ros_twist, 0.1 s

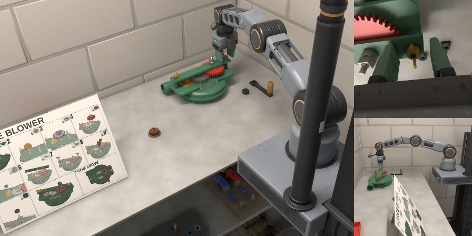R 683 -129 132, 0 -1 -100, 4 -100 1, 50. Base. Camera -552 787 1015, 69 -37 -62, -52 -85 -7

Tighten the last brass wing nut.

twist: {linear: {x: 0.000, y: 0.000, z: 0.000}, angular: {x: 0.00, y: 0.00, z: 1.96}}
gripper: {position: 0.050}
cmd_vel: {linear: {x: 0.000, y: 0.000}, angular: {z: 0.00}}
